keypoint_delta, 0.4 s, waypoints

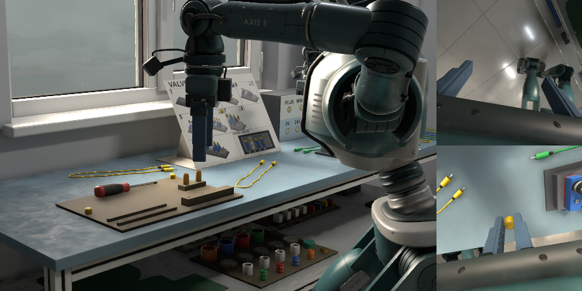R 306 326 2026, -1 100 -1, 70 1 72, 16. L -22 216 1020, 0 100 0, 8 0 100, 110. Base. Camera 475, 0 21 98, 100 -1 0

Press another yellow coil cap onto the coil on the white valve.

R578504590512500513490499490 L500500500
